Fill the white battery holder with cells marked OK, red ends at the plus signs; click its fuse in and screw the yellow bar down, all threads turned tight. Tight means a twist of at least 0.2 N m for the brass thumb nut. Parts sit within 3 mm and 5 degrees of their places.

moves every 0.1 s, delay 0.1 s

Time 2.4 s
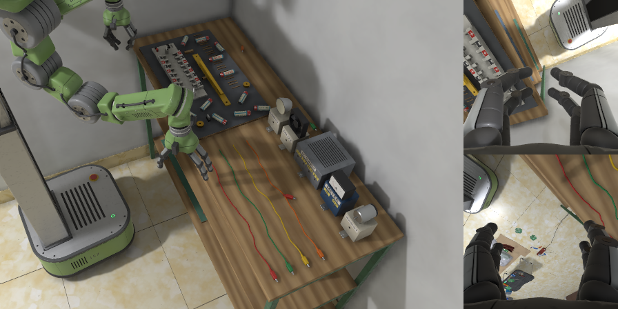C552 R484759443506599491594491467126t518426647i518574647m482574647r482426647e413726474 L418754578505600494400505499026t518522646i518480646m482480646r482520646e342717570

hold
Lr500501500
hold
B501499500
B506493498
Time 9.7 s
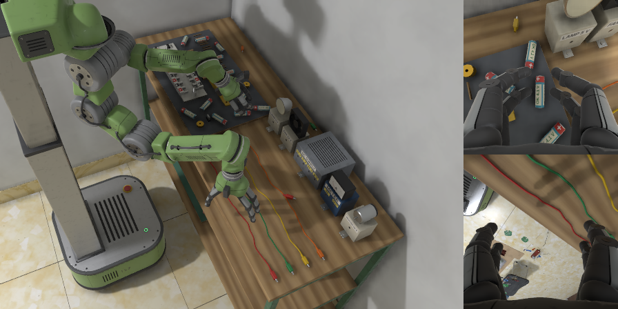C552 R521777420506599490592491461126t518426647i518574647m482574647r482426647e452745455 L534782534560580508512500401029t518523646i518478646m482478646r482523647e421733546

L498509501
L499518501
L498521501
L499517500
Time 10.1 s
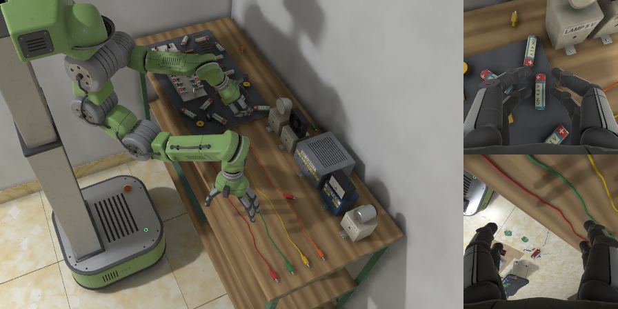C552 R520777420506599490592491461126t518426647i518574647m482574647r482426647e452745455 L534787535560580508513500401029t518523646i518478646m482478646r482523647e421735546

L498512500
L499505500
L498503501
hold
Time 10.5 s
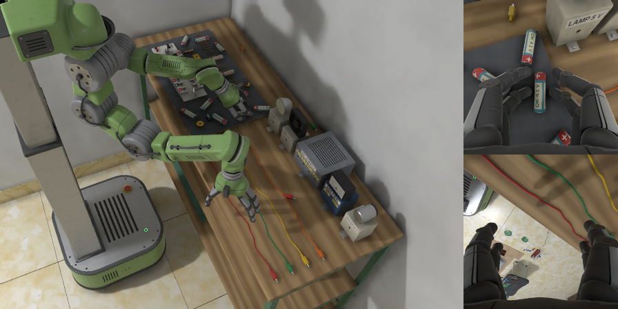C552 R520777420506599490592491461126t518426647i518574647m482574647r482426647e452745455 L534791534560580508512500401029t518523646i518478646m482477646r482523646e421736546

hold
L498501501t500498500i500502500m500502500r500498500
L498500501t500495500i500505500m500504500r500496500
hold
L498500501t500495500i500505500m500505500r500495500
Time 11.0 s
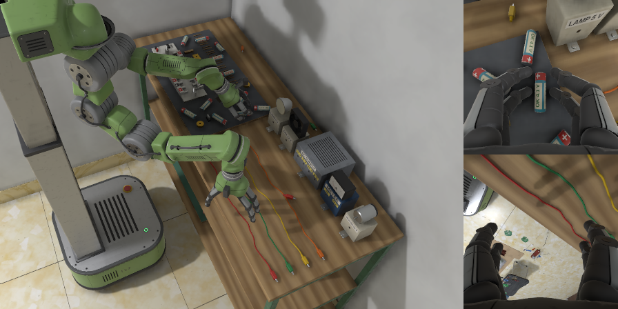C552 R521777420506599490592491461126t518426647i518574647m482574647r482426647e452745455 L534790534560580507512500401024t518520646i518480646m482479646r482522647e421736546

Lt500495500i500505500m500504500r500495500
Lm500504500r500495500
Li500503500m500504500r500494499
Lt500499500r500494499
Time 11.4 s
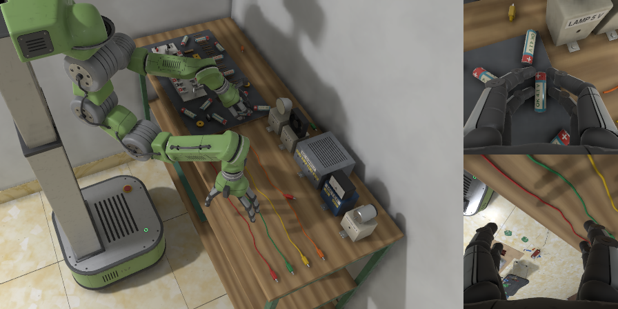C552 R520777420506599490592491461126t518426647i518574647m482574647r482426647e452745455 L534790534560580507513500401014t518515646i518485646m482483646r482521647e421736546

Lm500501500r500498499
L498500501t500496499i500506498m500505498r500493498
Lt500492497i500511496m500511496r500487496
Lt500489495i500516493m500515493r500482493
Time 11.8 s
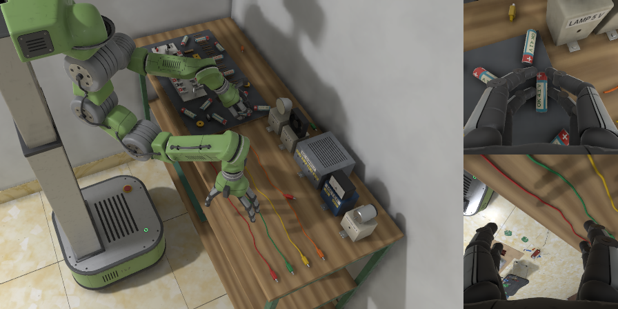C552 R520777420506599490592491461126t518426647i518574647m482574647r482426647e452745455 L534791535560580507513500401008t518512646i518488646m482486646r482518647e421736546

Li500511495m500514494
L499498501t500506502i500492503m500499501r500496500
L499490500r500495501
L498479501
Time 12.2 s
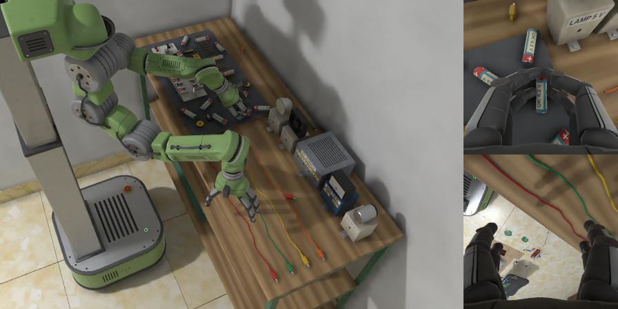C552 R520777420506599490592491461126t518426647i518574647m482574647r482426647e452745455 L534790535560580508513500401001t518509645i518493644m482486646r482517647e421736546

L496469503m500501500r500494499
L490465507500499500500t500501501m500502500
L477472517500496500500r500495498
L465484527500494500500m500504499r500495498
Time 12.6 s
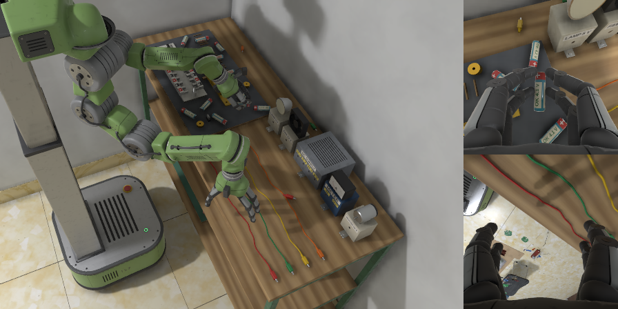C552 R521777420506599490592491461126t518426647i518574647m482574647r482426647e452745455 L532780536560580508513500401011t518513646i518487646m482484648r482515648e419734546

L458494533500494500500
L456498534500494500500m500506498r500495498
L456500534500493501500
L456500534501493501500m500507498
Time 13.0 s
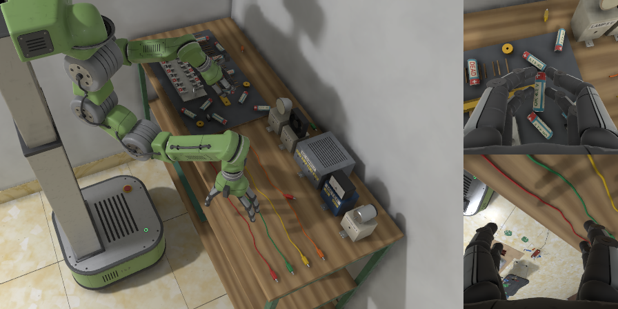C552 R520777420506599490592491461126t518426647i518574647m482574647r482426647e452744455 L515776550559580513522499402011t518514647i518487646m482483648r482514647e404736551

L457500534501493500500
L456500535500493500500m500508497
L456500535500493500500m500508497
L455500535500493501500m500508497r500494498
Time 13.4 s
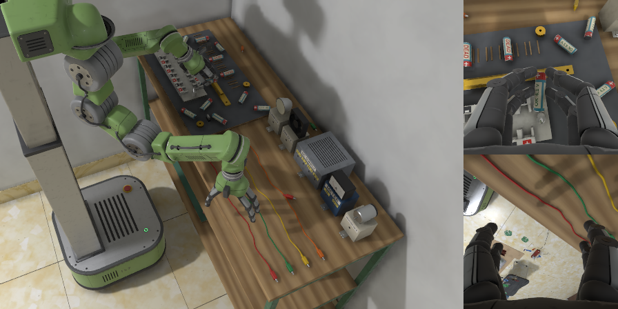C552 R520777420506599490592491461126t518426647i518574647m482574647r482426647e452745455 L498776564558580518531499405011t518514647i518487646m482484648r482514647e388738554

L456501534501493501500m500508497
L457501534501493500500m500509497
L458505533501494500500r500493497
L462510529500494501500
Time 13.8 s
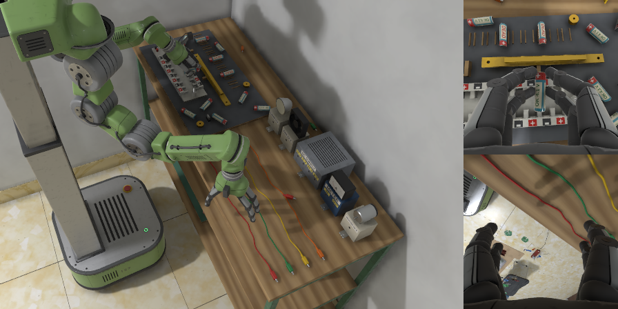C552 R520777420506599490592491461126t518426647i518574647m482574647r482426647e452745455 L481776579556580523539500408011t518514647i518487646m482485647r482515647e373737554

L474515519500496501500m500509496
L487516509r500492497
L495512503501499500500m500510496
hold
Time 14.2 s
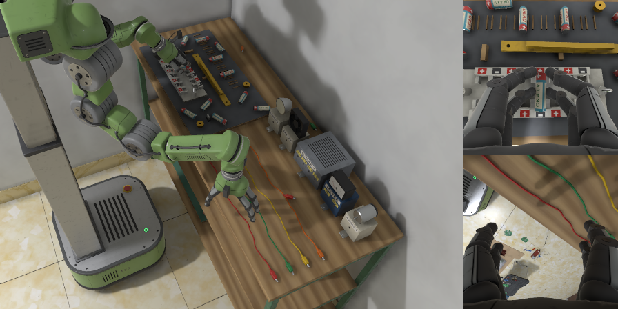C552 R520777420506599490592491461126t518426647i518574647m482574647r482426647e452745455 L473781586554580525543500410011t518514647i518487646m482486647r482515647e364738550

Lr500491497
hold
L499500501r500490497
L499506501500499500500
Re500499500 L500511501500498500500m500510497r500490496e501511501
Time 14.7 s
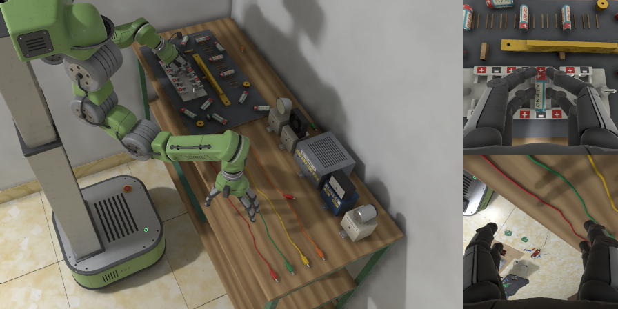C552 R520777420506599490592491461126t518426647i518574647m482574647r482426647e452745455 L473783586554580526543500410011t518514647i518487646m482486647r482515647e364738550

L499510500r500489496
hold
L498500499m500511496
L498501499r500489496
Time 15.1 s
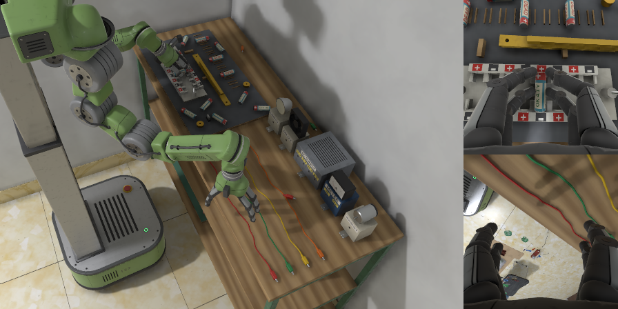C552 R521777420506599490592491461126t518426647i518574647m482574647r482426647e452744455 L473786586553580527545501411011t518514647i518487646m482485647r482515647e364741551

L498503500
L499504500r500488496
L499505501m500512496
L500505501
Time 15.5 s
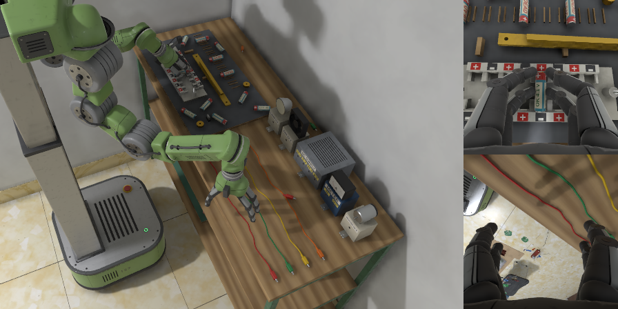C552 R520777420506599490592491461126t518426647i518574647m482574647r482426647e452744455 L472787586553580527545500411011t518514647i518487646m482485647r482515647e364741551

Lr500488495
Lr500487495
hold
Lr500487495
Lt500503500i500497500m500509496r500489495
Lt500508500i500491500m500503496r500496496
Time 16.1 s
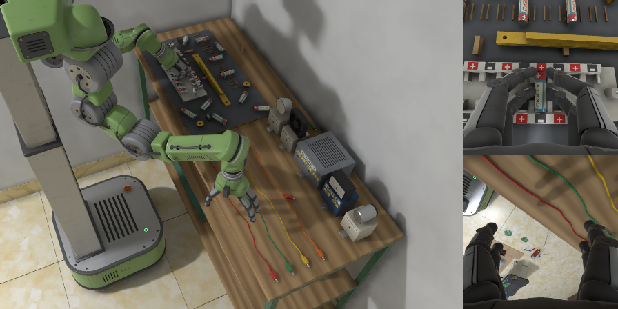C552 R520777420506599490592491461126t518426647i518574647m482574647r482426647e452744455 L473788586553580527545500411011t518514647i518487646m482486647r482515647e364742551

Lt500509500i500491500m500500496r500498496
Lm500499497r500500496
Lm500498499r500501498
Lm500497500r500502499
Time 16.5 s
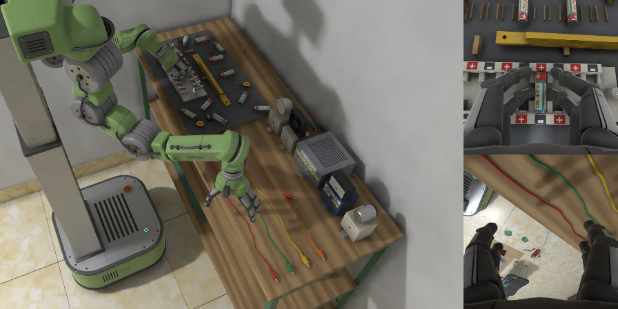C552 R520777420506599490592491461126t518426647i518574647m482574647r482426647e452744455 L473789586553580527545500411028t518522647i518479646m482484644r482516644e364742551

Lm500496501r500503500
Lm500495502r500505502
Lm500495502r500505503
L499499500
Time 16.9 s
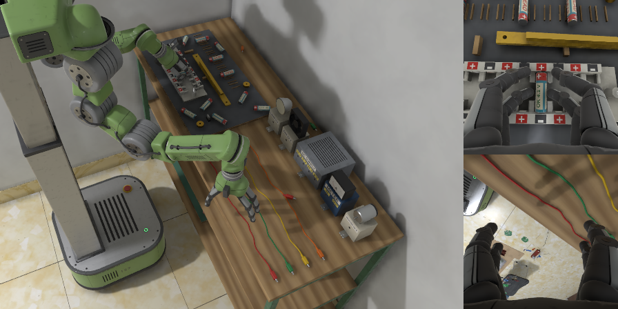C552 R520777420506599490592491461126t518426647i518574647m482574647r482426647e452744455 L473789586553580527545500411030t518523647i518477646m482481644r482518644e364742551

L499498500m500498501
L499495500e500504500
Re500500500 L499492500e501506500
L499487500
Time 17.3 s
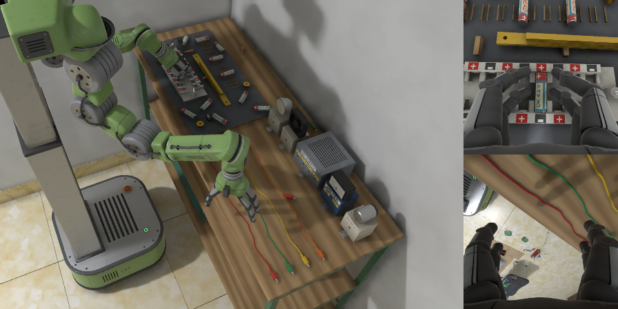C552 R520777420506599490592491461126t518426647i518574647m482574647r482426647e452744455 L473788586553580527545501411030t518523647i518477646m482477646r482523646e364742551

L502483499499499500500
L514482494500495500500
L529484487500490500500
L542489482500487500500
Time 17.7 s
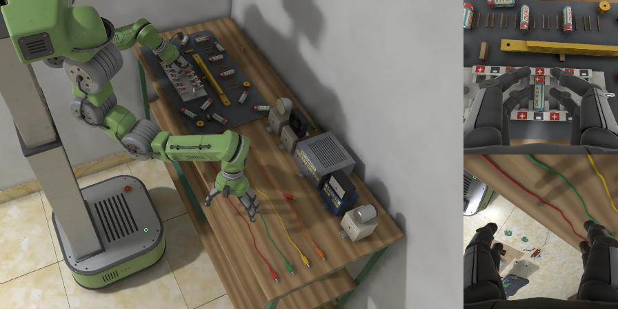C552 R520777420506599490592491461126t518426647i518574647m482574647r482426647e452744455 L475782585553580529547500412030t518523647i518477646m482477647r482523646e367743552

L548495479500485500500
L550498478500484500500
L549499478500484499500
L548499478500484499500
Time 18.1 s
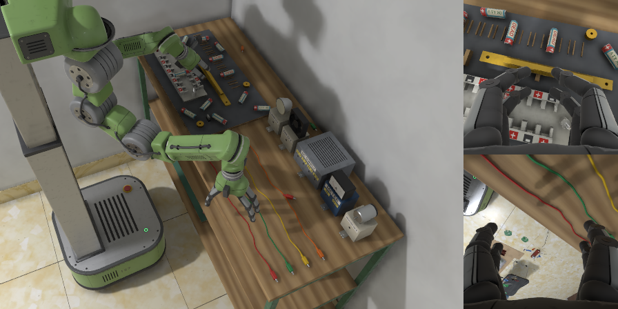C552 R520777420506599490592491461126t518426647i518574647m482574647r482426647e452744455 L493779577545580539565501424030t518523647i518477646m482477647r482523646e389743554

L548499478499484499500
L548498478499485499500
L548498479500485499500
L547499480500486500500
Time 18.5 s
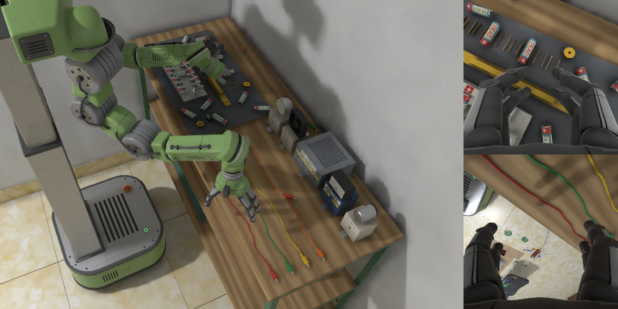C552 R520777420506599490592491461126t518426647i518574647m482574647r482426647e452744455 L511779569537580548579500439030t518523647i518477646m482477647r482523646e415738549

L544500481499486500500
L534504485499489499500
L523508490499493499500
L510508496499497499500
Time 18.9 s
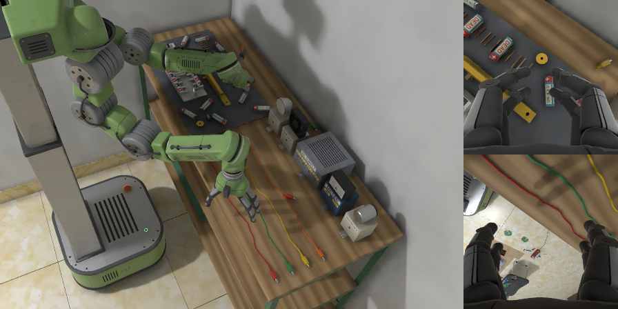C552 R521777420506599490592491461126t518426647i518574647m482574647r482426647e452744455 L531780559525580555591501458030t518523647i518477646m482477647r482523646e440726541

hold
hold
hold
L499508501e503495500
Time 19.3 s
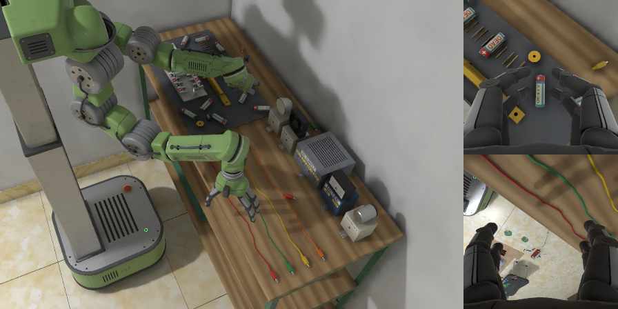C552 R520777420506599490592491461126t518426647i518574647m482574647r482426647e451744455 L534782558523580555592500461030t518523647i518477646m482477647r482523646e444724540

L500516501
L499521501
L498520501
L498511501
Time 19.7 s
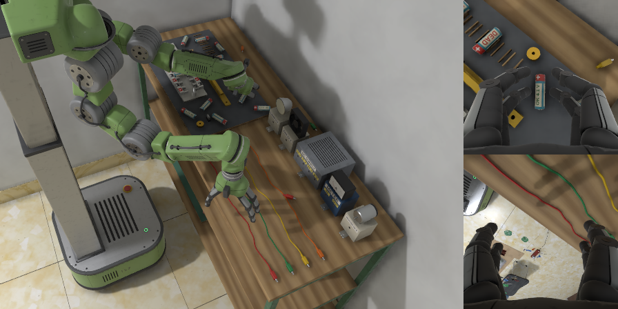C552 R521777420506599490592491461126t518426647i518574647m482574647r482426647e451744455 L534788558523580555592500461030t518523647i518477646m482477647r482523646e445724540

hold
L498500501
hold
Lt500497500i500502500m500503500r500498500
